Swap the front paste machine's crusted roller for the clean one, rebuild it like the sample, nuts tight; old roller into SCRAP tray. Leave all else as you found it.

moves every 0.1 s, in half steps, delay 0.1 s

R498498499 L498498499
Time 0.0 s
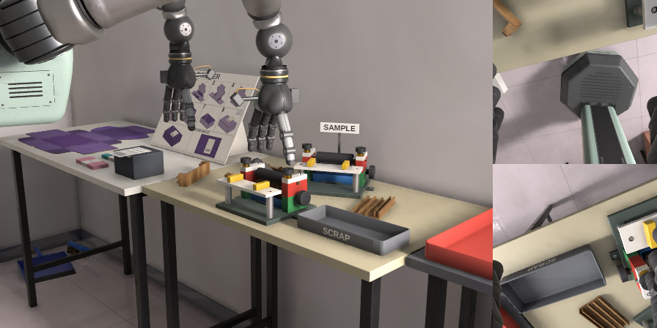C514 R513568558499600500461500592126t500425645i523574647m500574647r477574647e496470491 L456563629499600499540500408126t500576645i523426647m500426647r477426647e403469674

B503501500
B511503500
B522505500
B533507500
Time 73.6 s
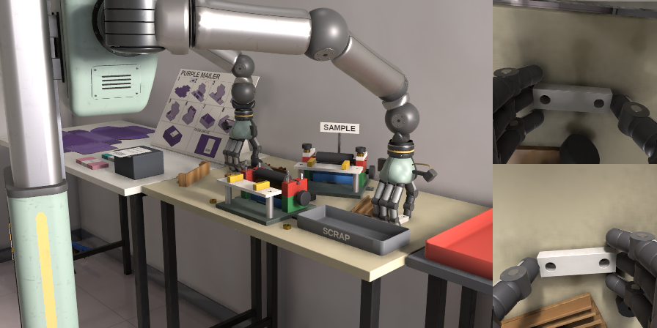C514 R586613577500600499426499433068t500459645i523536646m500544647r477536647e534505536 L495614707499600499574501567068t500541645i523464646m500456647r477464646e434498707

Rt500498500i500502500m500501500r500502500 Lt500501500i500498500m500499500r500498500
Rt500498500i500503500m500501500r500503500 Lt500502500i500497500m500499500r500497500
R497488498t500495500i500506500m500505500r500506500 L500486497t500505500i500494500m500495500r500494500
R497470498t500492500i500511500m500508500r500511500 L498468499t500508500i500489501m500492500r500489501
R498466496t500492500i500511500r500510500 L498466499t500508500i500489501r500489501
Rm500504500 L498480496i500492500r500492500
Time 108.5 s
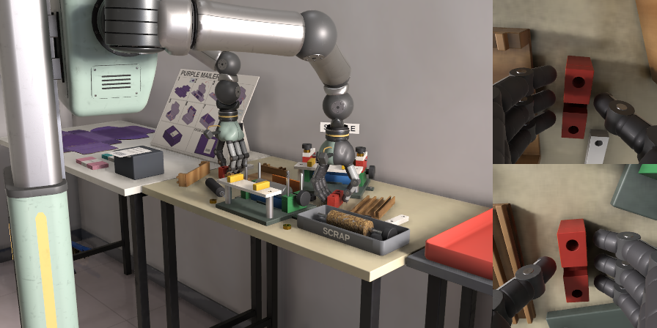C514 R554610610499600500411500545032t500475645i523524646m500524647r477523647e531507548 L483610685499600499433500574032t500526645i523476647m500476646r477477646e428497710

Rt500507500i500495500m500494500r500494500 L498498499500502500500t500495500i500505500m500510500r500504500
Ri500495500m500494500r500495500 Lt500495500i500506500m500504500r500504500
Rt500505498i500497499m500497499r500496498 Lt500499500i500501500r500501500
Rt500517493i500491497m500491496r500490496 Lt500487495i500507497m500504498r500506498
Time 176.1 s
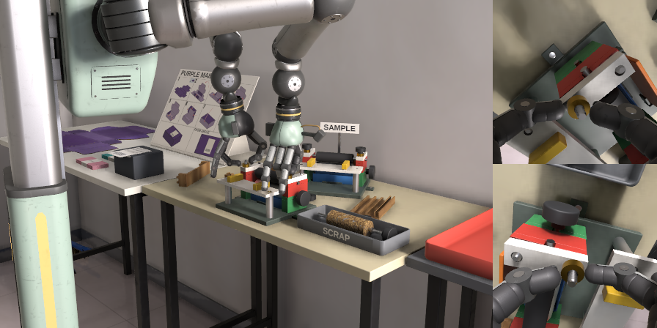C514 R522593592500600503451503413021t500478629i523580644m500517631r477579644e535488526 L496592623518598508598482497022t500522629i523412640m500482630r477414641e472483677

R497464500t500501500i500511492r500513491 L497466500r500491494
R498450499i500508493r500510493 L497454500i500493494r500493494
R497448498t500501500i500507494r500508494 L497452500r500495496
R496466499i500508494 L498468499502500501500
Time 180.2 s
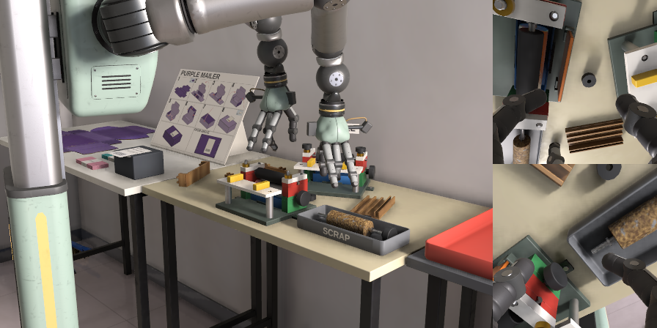C514 R548591585499600502522502402058t500455645i523603629m500531647r477603629e535482521 L522577624510599505560490579059t500545645i523398629m500469646r477397629e473475672

R538512489500460497500t500510500m500498500 L539514501492446501500t500491500m500502500
R538514489498460499500t500511500e503516510 L537520500494446501500t500490500
R538518489500460500500t500503500m500493499e504524508 L534526501494446501500t500497499m500505499r500500501
R536522489500460500500t500513497i500497503m500479493r500497502 L529532501494446501500t500487497i500504503m500521494r500503503
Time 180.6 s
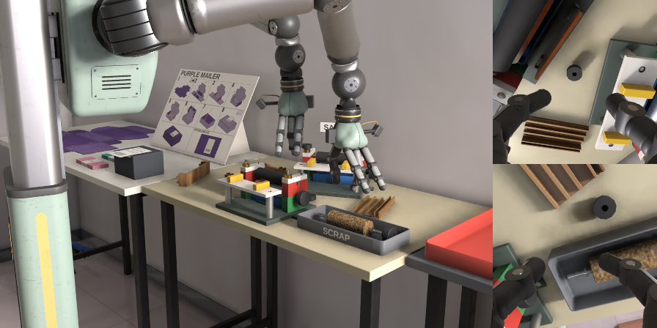C514 R557594583499600501550501414045t500466645i523603629m500528647r477603629e535483522 L531581624507600504523495597047t500536645i523398629m500471646r477397629e476481668

R538522489498460499500t500502500i500500499m500501500r500499500 L524536501494446501500t500498500i500499500m500500501r500500501
R534526491498464499500t500503500i500500499m500501501 L520538500496448502500t500496500m500495501
R526528492500470500500m500512503r500502498 L516542502495448504500
R519528494500474500500i500502499 L513548502495446504500
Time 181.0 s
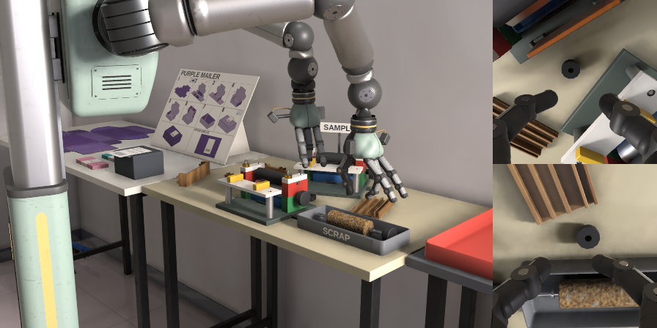C514 R565600581499600500573501431036t500470644i523601630m500523646r477601630e535486524 L537590624503600502482498598038t500531644i523397629m500475646r477399630e480489665

R514526495500480497500i500500501r500501500 L510552500496448502500
R507522498500486497500i500500501 L507552500497452500500
R500516500500490500500 L503548500499458502500
R497508500 L500540500499466502500
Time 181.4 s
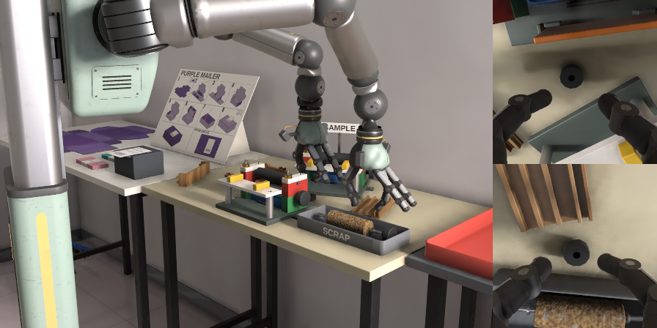C514 R568606580499600500582501442040t500470645i523602629m500528646r477603629e535489527 L539601624500600501446500584040t500530644i523397629m500472646r477398629e482500662

Ri500501499 L500528500499478502500
L499514502500488500500
L497504500
hold
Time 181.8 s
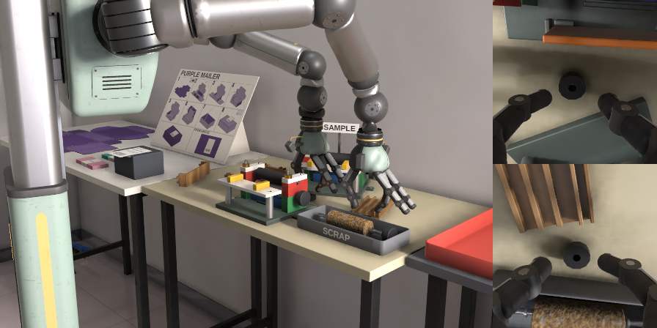C514 R568607580499600500582501443041t500470645i523602630m500528646r477603629e535490528 L539607624499600500434499575040t500530644i523397629m500472646r477398629e483506659

hold
hold
hold
R496510495 L500508497
R494524488 L501520496498500499500
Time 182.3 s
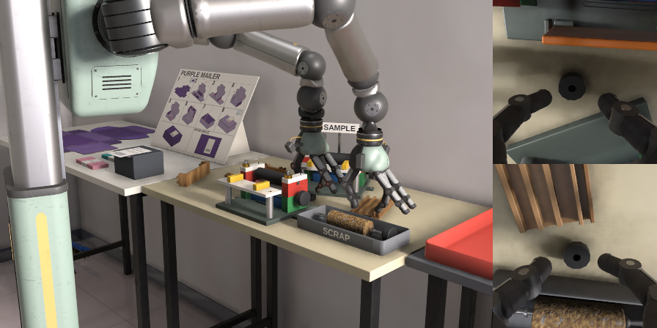C514 R568607580499600500582501443041t500470645i523602630m500528646r477602629e535490528 L539607624499600500435499576040t500530644i523397629m500472646r477398629e483506659

R494532491 L498528496e504514488
R497530498 L497528500
R497518500 L497518500
hold
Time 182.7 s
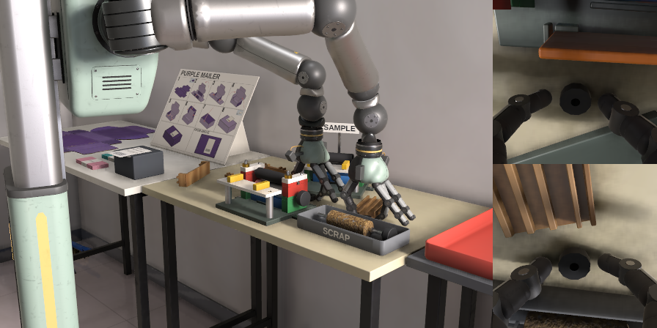C514 R568614578499600500582501443041t500470645i523602630m500528646r477602629e536494528 L540613624499600500435500576040t500530645i523397629m500472646r477398629e483509658

L497500500
Rm500500501
Rt500501500i500501499 Lt500499500m500501500
R497500500t500505500m500496500 Lt500496500m500505500
Rt500508500m500492500 Lt500492500m500508500
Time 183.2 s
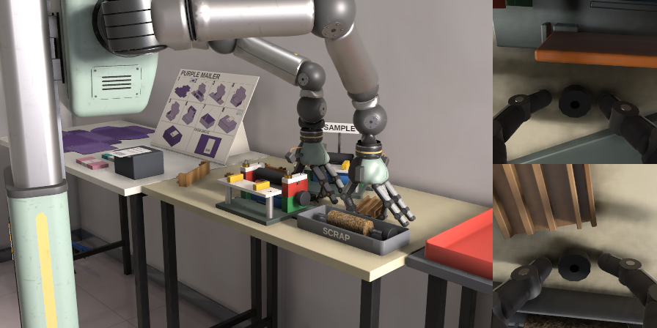C514 R568613578499600500582501443041t500470645i523601630m500528646r477602629e536494528 L540614624500600500435500576040t500530644i523397629m500472646r477398629e483509658

Rt500511500m500489500 Lt500489500m500511500
Rt500507500m500492500 Lt500495500m500504500
Rt500512496i500500499m500482494r500499501 Lt500492498i500503503m500512496r500502502
Rt500523490i500497502m500466483r500496504 Lt500482492i500506505m500529486r500505504
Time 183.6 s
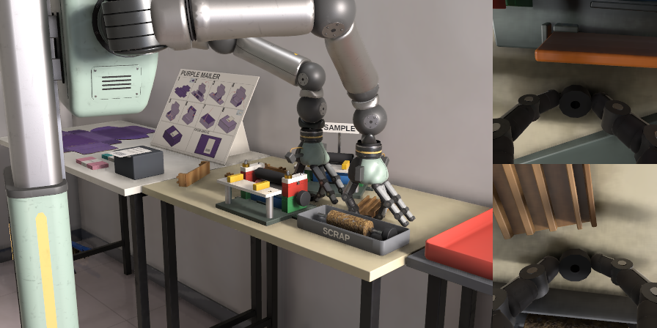C514 R568613578499600500582501443025t500478645i523601631m500521647r477602629e536494528 L540614624500600500435500576025t500522645i523397629m500480647r477398629e483509658

Rt500531484i500494504m500456472r500493506 Lt500471485i500506505m500543473r500506505
Ri500494504r500492506 Lt500470484i500506505m500542473r500506505
Rt500531484i500496503m500457472r500493505 Lt500470485i500506505m500542473r500506505
Ri500498501r500494505 Li500506505r500507505
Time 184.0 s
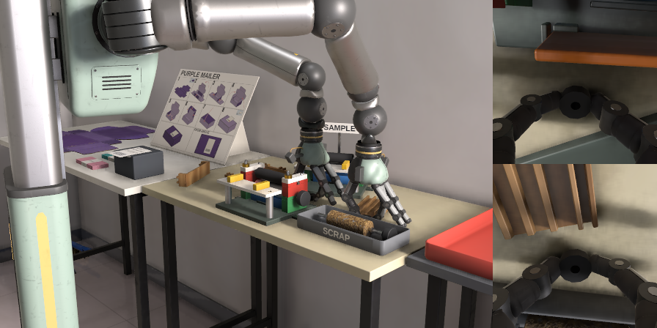C514 R567614578499600500582501443020t500481644i523592638m500518645r477597634e536495528 L540614624500600500435500576020t500520643i523403634m500483645r477403634e483509658

Rr500493504 Li500507505m500543473r500507505
R497496500t500530485i500501499r500493504 L497496500r500507504
R497484500r500494504 L497484500r500507504
R497466500r500493504 L497468500500498500500i500503502r500507504
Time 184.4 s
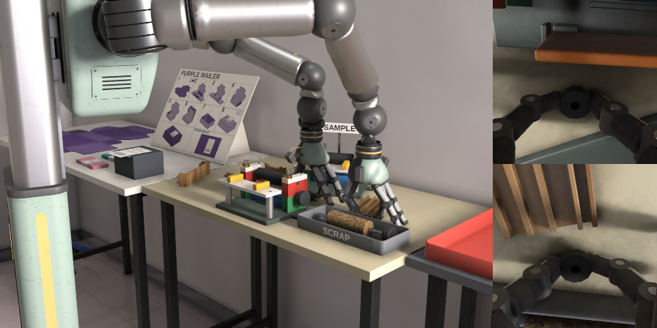C514 R567614578499600500582501443020t500481644i523585642m500518645r477588640e536494528 L540614624500600500435500576020t500520643i523410639m500482645r477410639e483509658

R496444499 L494448501500492500500i500503502r500507504
R490428500i500504498r500497502 L492434501500484500500i500503502r500507504e500456510
R482412504r500498501 L486418499500474500500e499430512
R471406509500502500500 L477410501502466501500e494416511
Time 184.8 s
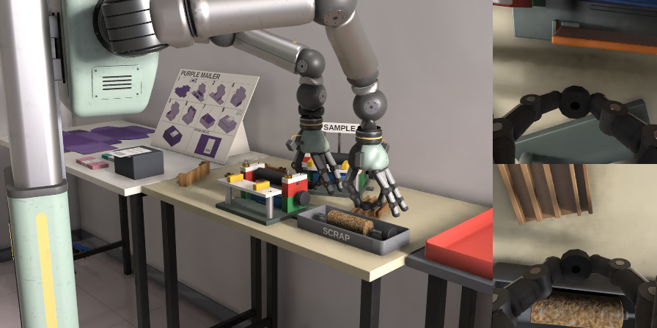C514 R567603578499600500582501443020t500481644i523585642m500518645r477582644e535487525 L539604624500600500430500571020t500520643i523413641m500482645r477419644e482503660

R457412515 L462414501500460503500e486422519
R441424519 L448422499499456502500e477436531
R425440524 L430434500500454500500e469446542
R413462530 L416456500500456500500e467454541
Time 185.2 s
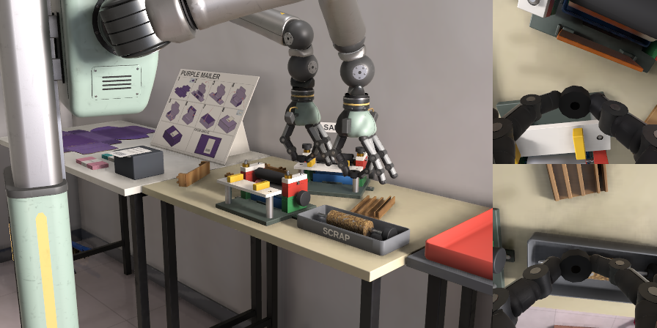C514 R558584581499600500582501442020t500481644i523589640m500518645r477581644e533475520 L532585623499600500412500548020t500520643i523414642m500482645r477421645e479486666

R406482533498502499500i500499501r500499500 L407478498499456502500e467470541
R405494531 L405492497499456502500e470490540
R407502531 L405504497499460502500
R410508531i500500499r500498501 L412508497500466500500
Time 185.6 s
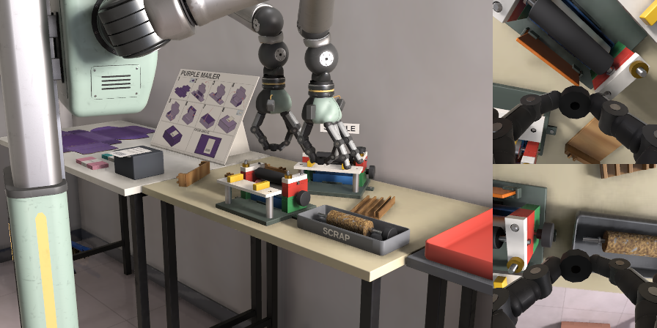C514 R539579587500600499581499442020t500481644i523588640m500518645r477580644e532471523 L513579623499600500401500517020t500520643i523414642m500482645r477421645e471479676

R428514524 L430516498499476502500
R451518516 L452518497499484502500
R477512508 L477512498502492501500
R492504501 L494504498502498501500
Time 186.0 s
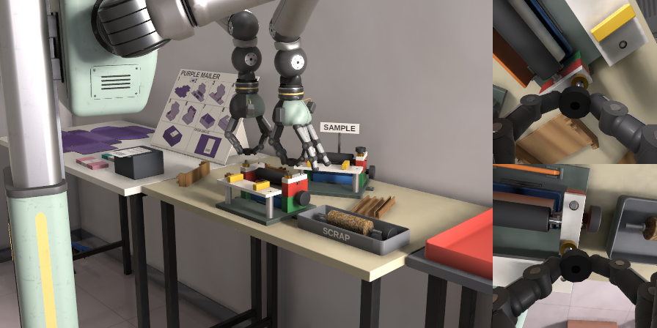C514 R523582593500600499581499442020t500481644i523584643m500518645r477578645e532473529 L497582622500600499400500497020t500520643i523414642m500482645r477421645e467482682

hold
L498498499
hold
R497500500497500500500 L497500498
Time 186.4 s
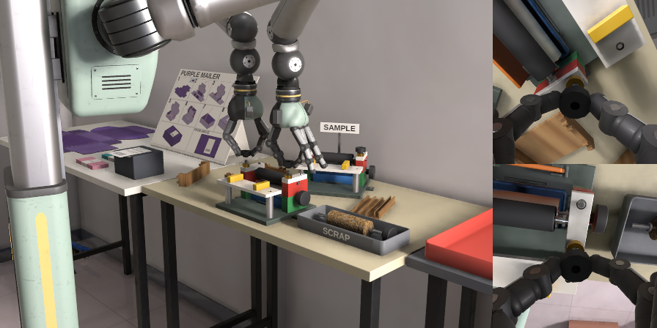C514 R523583593500600499581500442020t500481644i523584643m500518645r477578645e532473530 L497583622499600500400499496020t500520643i523414642m500482645r477421645e467482682

R497502500494502501500 L500502497500500497500
R497506500 L500502497
R500508500498500499500 L498502499500500497500
R498508499 L498504499
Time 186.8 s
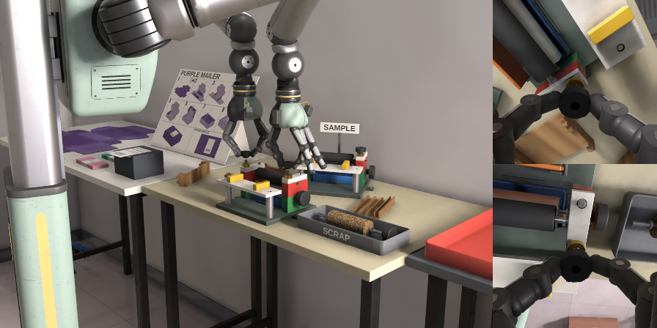C514 R522584593500600497581499441020t500481644i523584643m500518645r477578645e531474532 L497583622500600499400500496020t500520643i523414642m500482645r477421645e467483682

R498508499 L498508499
R498506499 L498510499
L498510499
hold
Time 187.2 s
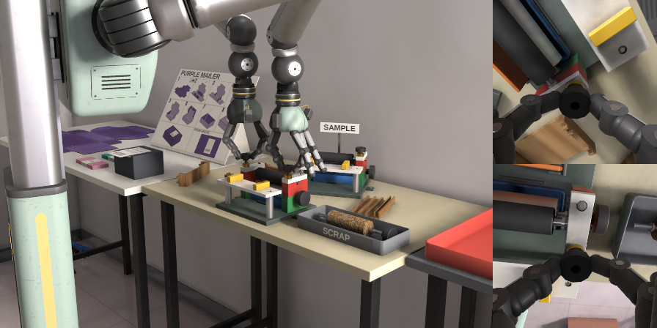C514 R523586593500600497581498441020t500481644i523584643m500518645r477578645e532475533 L497585622501600499400501496020t500520643i523414642m500482645r477421645e468484682

hold
hold
R498502499504500501500 L497502500502500501500
R498504496506510502500 L499506502500500503500
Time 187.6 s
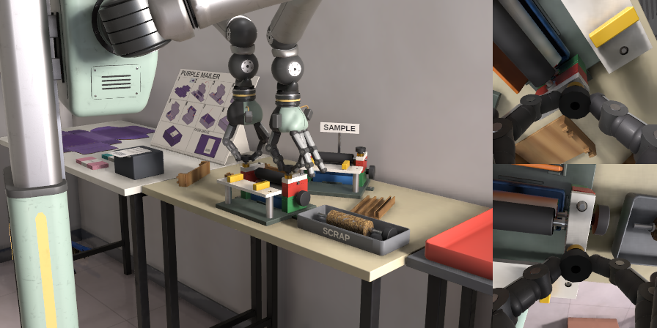C514 R522586593500600497581498441020t500481644i523584643m500518645r477578645e532475533 L497586622501600499400501496020t500520643i523414642m500482645r477421645e468485682

R498504496504550501500e505512486
R500500497500592500500
R500500497500612500500 L498500499500510500500
R498500499500614500500 L498500499500524500500e503492492
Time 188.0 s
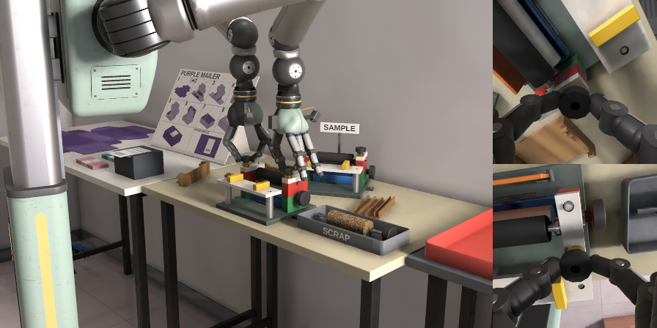C514 R522586593499600499554500416020t500481644i523584643m500518645r477578645e533478530 L497587622500600499400500496020t500520643i523414642m500482645r477421645e468485682

R498500499500612500500 L498502499500554500500
R498500499500604500500 L498502499500584500500
R498500499500586500500e504514498 L498500499500604500500e503484490
R498500499500568500500 L498502499500612500500
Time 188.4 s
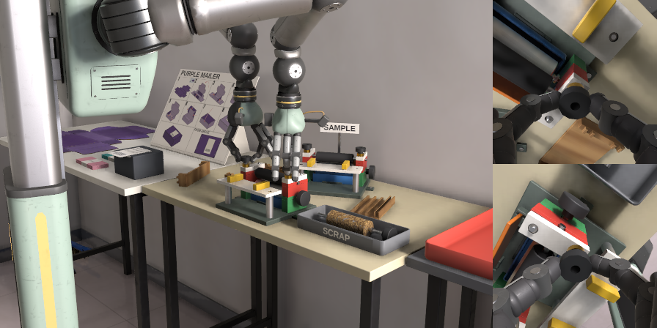C514 R523586593499600500475499403020t500481644i523584643m500518645r477578645e534483527 L497587622500600499406500534020t500520643i523414642m500482645r477421645e468483681

R498500499500560500500 L498502499500618500500
R498500499500558500500 L498500499500616500500e503480490
R498500499500558500500e498498506 L500502500500620500500
R498500499500560500500e496484509 L500502500500618500500
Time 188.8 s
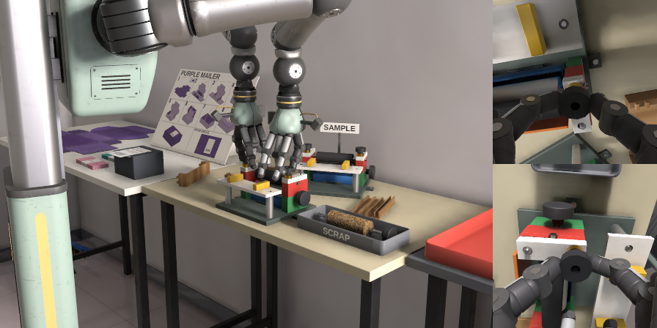C514 R523586593499600500433499426020t500481644i523584643m500518645r477578645e535485527 L497587622499600499464501593020t500520643i523414642m500482645r477421645e468479679

R498500499500576500500 L498502499500614500500
R498500499500592500500 L500502497501608498500e504480488
R498500499498604499500e500500503 L500502497501590498500
R498500499498612499500e499494504 L500502497500572500500
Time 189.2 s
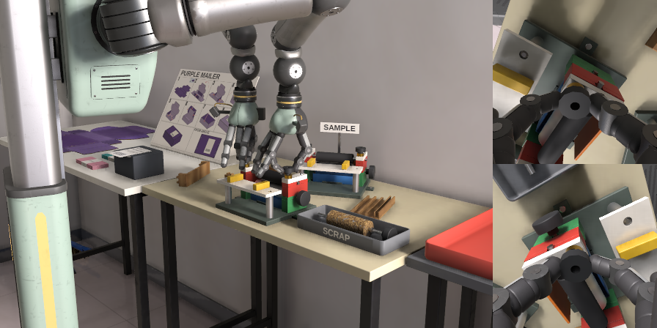C514 R523586593499600500403499475020t500481644i523584643m500518645r477578645e535485527 L497587622499600499547501588020t500520643i523414642m500482645r477421645e469474677

R497500500500614497500 L500500497500562500500
R497500500501616498500e500500500 L500500497500558500500
R498500499500618500500 L500502497500558500500
R498500499500616500500e500506503 L500502497498560499500
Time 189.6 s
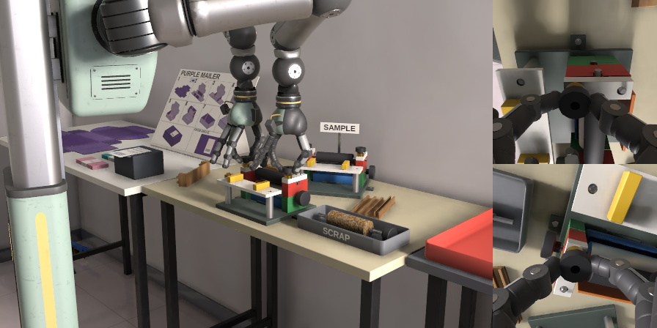C514 R523586593499600500418500557020t500481644i523584643m500518645r477578645e535485527 L497587622499600500584501555020t500520643i523414642m500482645r477421645e469471675

R500500500500618500500e498496506 L500500497498574499500
R500500500500610500500 L500500497498586499500e502480484
R498498499500594500500 L500500497501602498500
R500498500500568500500e499500504 L498498496501612498500
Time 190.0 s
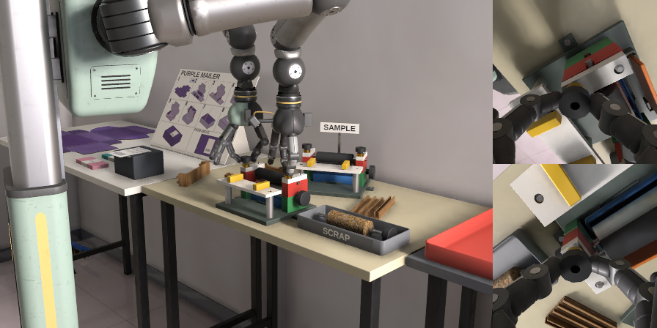C514 R522587593499600500490500600020t500481644i523584643m500518645r477578645e535485527 L497587622499600499600501503020t500520643i523414642m500482645r477421645e469468673

R500498500498546499500e497480508 L498498496498616499500
R498498499500528497500 L497498498498616499500e499492494
R500498500500530500500 L497496498498620499500e500500500
R500498500500534500500 L498498496500608500500
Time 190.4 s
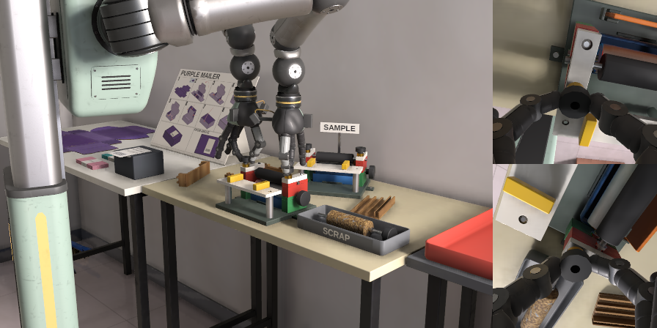C514 R522586593499600500528501596020t500481644i523584643m500518645r477578645e534483527 L497587622499600499568500426020t500520643i523414642m500482645r477421645e469464670

R498498499500524500500 L497498498500568500500
L497498498498524499500
hold
hold
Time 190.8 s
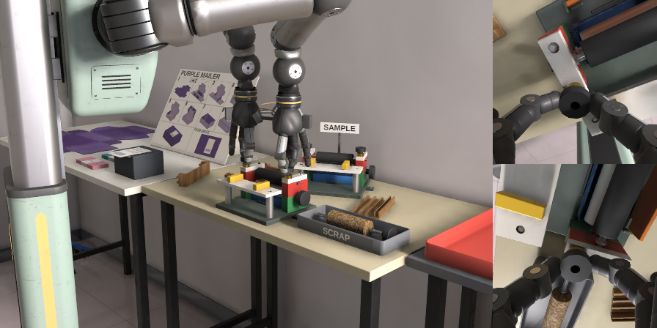C514 R522586593499600500544501590020t500481644i523584643m500518645r477578645e535485527 L497587622499600500522500402020t500520643i523414642m500482645r477421645e469463669

R500496500t500523489i500504498m500465482 L497498498500498500500t500478490m500534482
Rt500508497i500501499m500487496 Lt500492498m500513496
Rt500499500i500499500m500500501 Lt500501500m500500501
Ri500499501m500501500 Lm500499500
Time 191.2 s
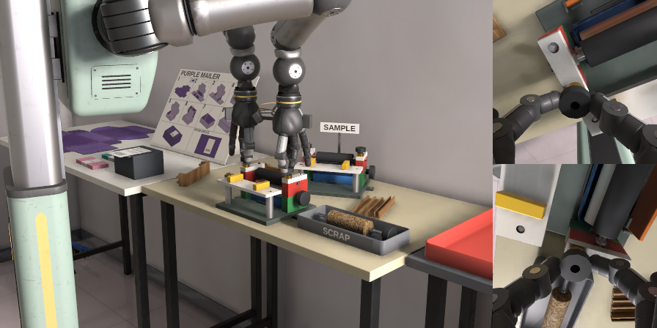C514 R522586593499600500544501590021t500480644i523585642m500519646r477578645e535485527 L497587622499600500522500402020t500520643i523414642m500482646r477421645e469463669

Ri500497502
R498498499500498500500t500500499m500500499 L498498499500492500500t500501499m500500499
R498498499500482500500t500498500i500503499m500503500r500505498 L498498499500452500500t500503499m500499499
R498498499500466500500t500493500i500510494m500507500r500511494 L498498499500408500500t500507500i500495496m500493500r500492496
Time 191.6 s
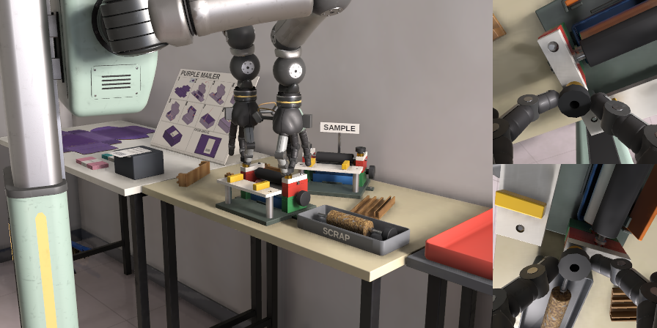C514 R523586593499600500543501590025t500478644i523583644m500520646r477578645e535484527 L497587622499600500524500403025t500522644i523414642m500479646r477421645e469463669

R497498500500468500500t500491500i500514490m500508500r500514492 L497500500500388500500t500507501i500491494m500492500r500486492e500524517
R497498500500474500500t500493500i500510493m500506500r500514492e497490508 L498498499500382500500i500490493m500493501r500483489
R497498498500462500500t500497500i500513490m500503500r500513491 L498498499500382500500t500503501i500489492m500497500r500485489
R497498498500444500500r500511492 L498498499500384500500t500502501i500494495m500499501r500489491
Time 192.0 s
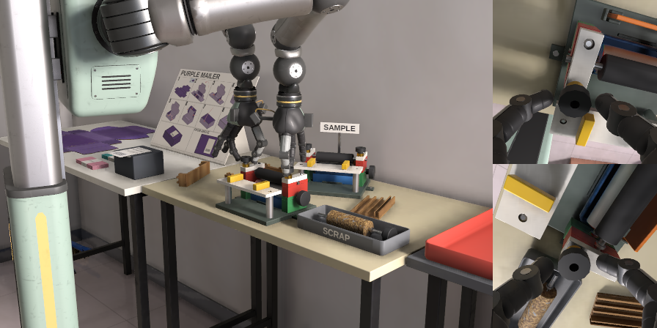C514 R523586593499600500522501597039t500471644i523591639m500528646r477591638e534483527 L497587622499600499585500447038t500528644i523406637m500472646r477410639e469467673

R498500499500420500500i500507494r500508494 L498500499500396500500r500492494e500522513
R499498502501398498500i500504496 L500500500502406501500i500496496
R497498500501386498500r500502498e492476514 L497498500502420501500i500496497
R498498499500386500500 L497498500500436500500
